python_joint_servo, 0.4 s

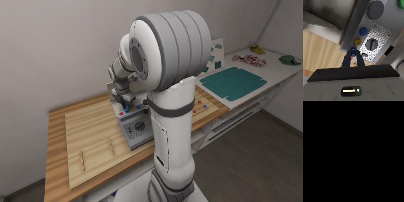R joints -2 7 120 0 52 61, 466 10 171, 1 0 -100, -86 -51 -1, 17. Torso joints 504. Base. Camera -4 110 660, 64 -35 -69, -48 -88 0
arm.servo_j([-0.028, 0.120, 2.097, -0.006, 0.912, 1.064])
arm.gripper.move(0.017)
torso.move(0.504)
base.move(0.000, 0.000, 0.000)

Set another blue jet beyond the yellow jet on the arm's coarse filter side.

arm.servo_j([-0.027, 0.143, 2.120, -0.007, 0.866, 1.064])
arm.gripper.move(0.008)
